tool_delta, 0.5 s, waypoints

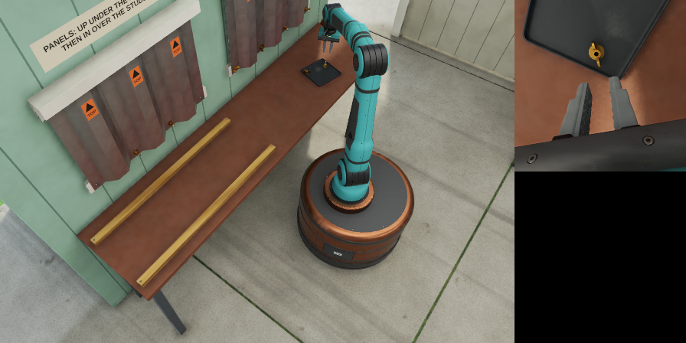R 332 1432 1783, 0 100 -1, -97 0 26, 21. Base. Camera 2289, -2 82 57, 100 3 0

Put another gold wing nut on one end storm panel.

R502500573500499495500 B500500500
